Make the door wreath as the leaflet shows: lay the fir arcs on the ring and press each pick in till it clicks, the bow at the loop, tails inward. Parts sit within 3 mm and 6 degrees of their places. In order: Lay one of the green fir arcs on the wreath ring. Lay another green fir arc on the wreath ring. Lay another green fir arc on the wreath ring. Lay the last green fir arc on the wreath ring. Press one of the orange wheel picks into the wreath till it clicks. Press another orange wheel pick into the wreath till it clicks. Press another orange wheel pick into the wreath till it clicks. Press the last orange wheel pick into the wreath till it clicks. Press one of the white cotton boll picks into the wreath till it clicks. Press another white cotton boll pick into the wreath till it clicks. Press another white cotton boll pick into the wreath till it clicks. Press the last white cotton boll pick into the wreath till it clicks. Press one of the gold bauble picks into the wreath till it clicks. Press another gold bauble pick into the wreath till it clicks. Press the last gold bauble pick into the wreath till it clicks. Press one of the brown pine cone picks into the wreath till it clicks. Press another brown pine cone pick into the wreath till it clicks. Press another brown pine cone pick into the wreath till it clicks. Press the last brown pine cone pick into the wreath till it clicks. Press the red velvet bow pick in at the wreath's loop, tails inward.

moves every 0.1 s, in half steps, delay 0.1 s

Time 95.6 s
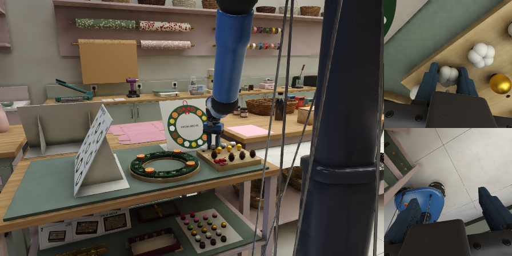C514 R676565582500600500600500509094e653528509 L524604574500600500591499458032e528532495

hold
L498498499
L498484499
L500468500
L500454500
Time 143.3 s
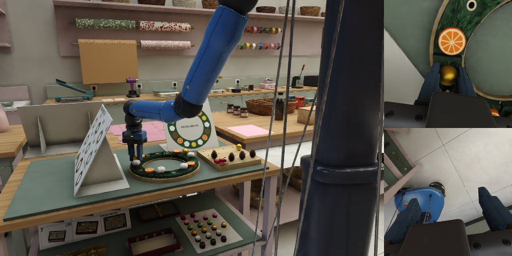C514 R677565582500600500600500509094e653528509 L436602532500600501596501472028e496532480

L500512500
L498496499
L498488499
L500486500
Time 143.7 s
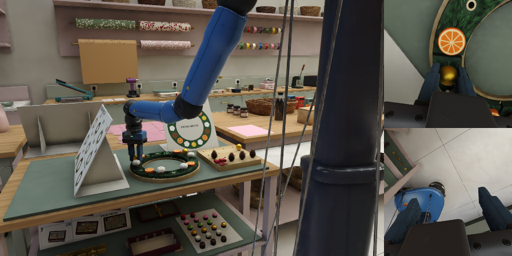C514 R676565582500600500600500509094e653528509 L436602532500600501596500472028e496533479

hold
hold
hold
hold
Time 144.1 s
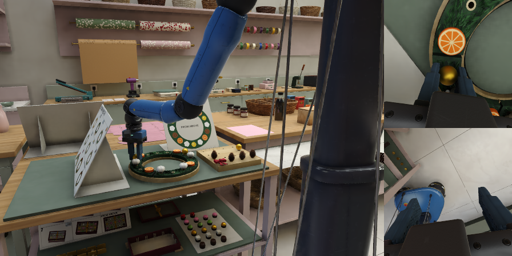C514 R676565582500600500600500509094e653528509 L436601532499600501596501473028e496533479

hold
L500504500
L500508500498500499510
L501504498500500500508
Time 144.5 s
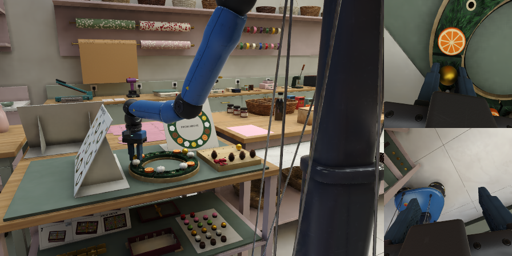C514 R676565582500600500600500509094e653528509 L436602532501600500596499472028e496532480

hold
hold
L500500500
hold
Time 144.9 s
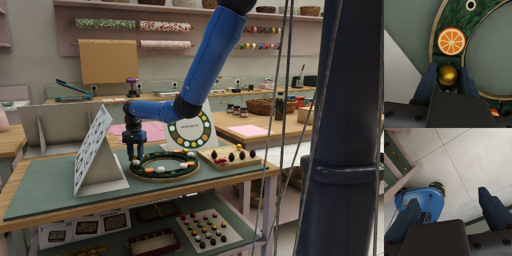C514 R676565582500600500600500509094e653528509 L436602532500600501596500472036e496532480

L500498500
L500488500
L500474500
L501460498
L507456500
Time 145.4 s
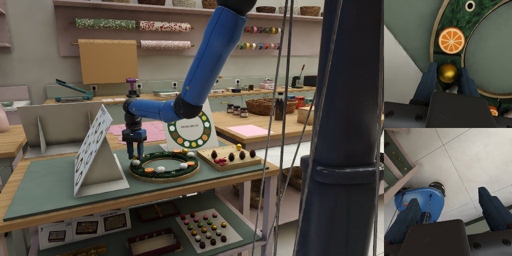C514 R676565582500600500600500509094e653528509 L436600532500600501596500472036e496533479

L533462511500506500500
L565474521498512499500
L586488528498512499500
L596498531500512500500
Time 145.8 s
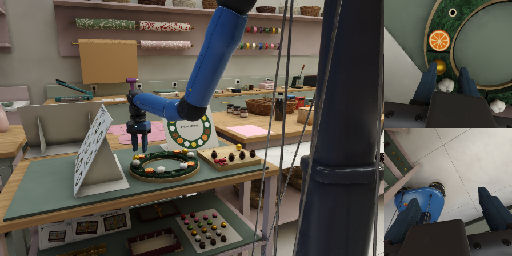C514 R676565582500600500600500509094e653528509 L443592534500600501595500468036e501535478

L598504532500512500500
L596506531500512500500
L596506531501510498500
L598504532501510498500
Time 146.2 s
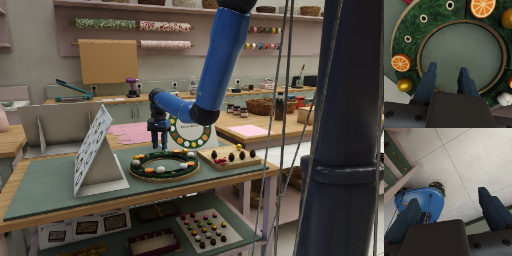C514 R676565582500600500600500509094e653528509 L464592541499600500592501460036e511539476

L598504532500512500500
L596504531500512500500
L598504532501512498500
L598500532501512498500
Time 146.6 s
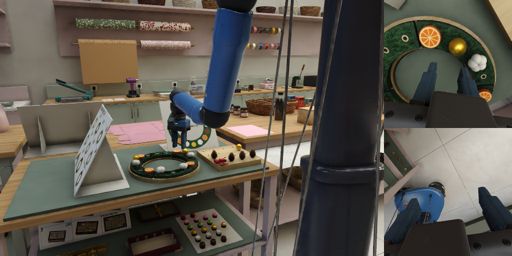C514 R676565582500600500600500509094e653528509 L486593548499600500588501452036e519540475

L598500532501510498500
L596500531499510497500
L596498531498512499500
L597496534500512500500
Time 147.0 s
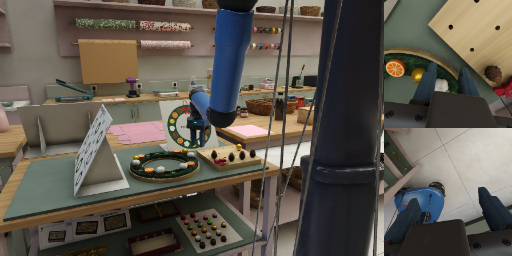C514 R676565582500600500600500509094e653528509 L507593555500600500584500445036e524540477

L598496532501512498500
L596496531501512498500
L598496532501512498500
L598498532501512498500
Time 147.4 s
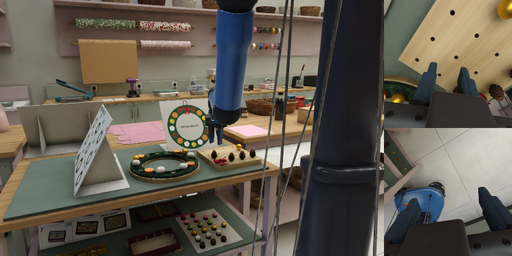C514 R676565582500600500600500509094e653528509 L529592562500600500578501438036e530538482

L596498531500510500500
L590502530500510500500
L568510523501508498500
L543516515501506498500
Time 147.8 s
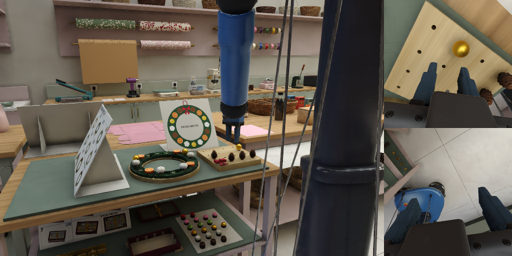C514 R676565582500600500600500509094e653528509 L550593569499600500573501431036e537535490

L520512505
hold
hold
hold
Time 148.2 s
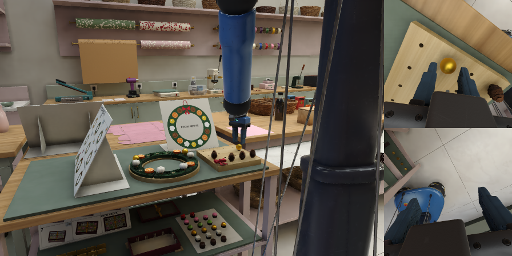C514 R676565582500600500600500509094e653528509 L556595571500600501571500429036e539533493

L501522498
L503542499498500499500
L502538501
L499522502
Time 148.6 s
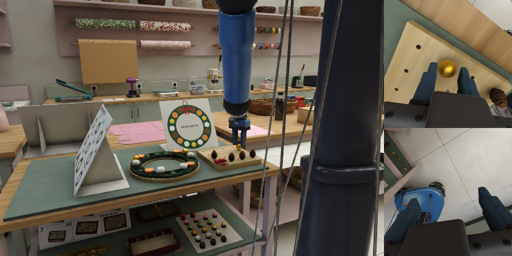C514 R676565582500600500600500509094e653528509 L556600571500600500571500429036e539533493

L498510499
hold
hold
L501498498500500500464
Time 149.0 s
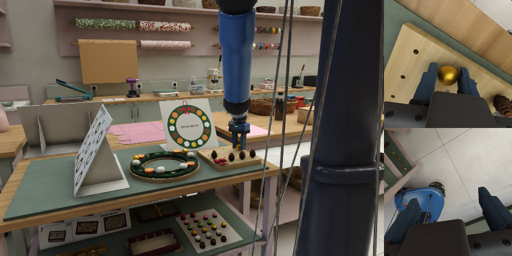C514 R676565582500600500600500509094e653528509 L556603571500600500571499429036e539533494

hold
L500500500
hold
hold
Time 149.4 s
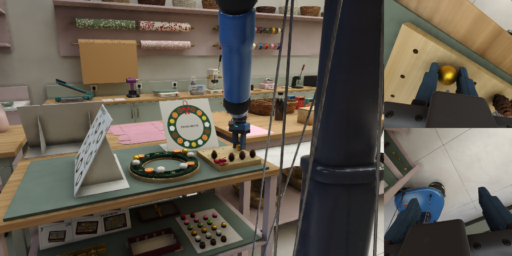C514 R676565582500600500600500509094e653528509 L556603571500600500571499429028e539533494

hold
L500490500
L500476500
L500462500
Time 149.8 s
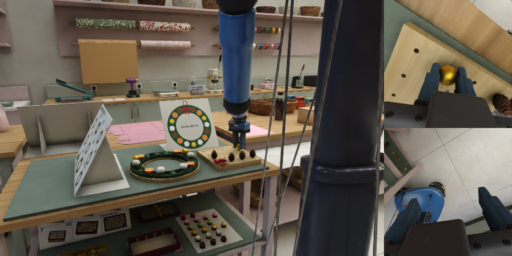C514 R676565582500600500600500509094e653528509 L556601571500600500571500429028e539533494

L501450498
L487446487
L462452467
L440462449500500500500
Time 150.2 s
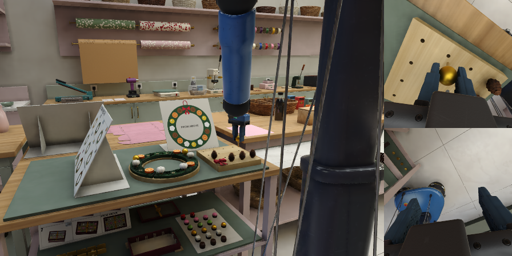C514 R676565582500600500600500509094e653528509 L554591569500600500571500429028e539534492

L427474439
L423482434500500500500
L422488433
L422490433
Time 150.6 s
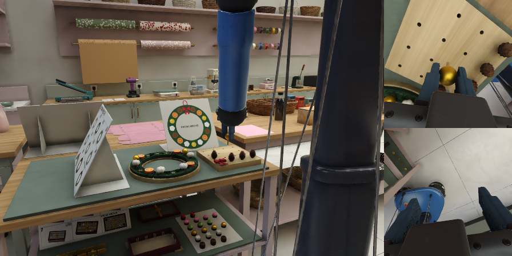C514 R676565582500600500600500509094e653528509 L538585556501600501571500429028e533540479

L422492433
L420494432
L420496432499502502500
L421498430
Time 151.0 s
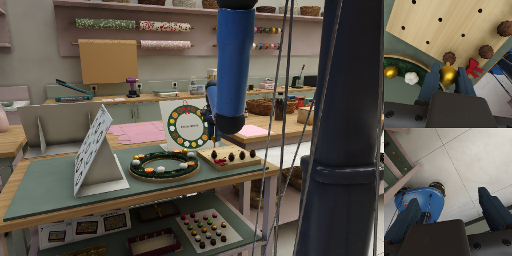C514 R676565582500600500600500509094e653528509 L521583542501600501571500429028e529543465

L421502430
L421504430
L422504428
L424506429
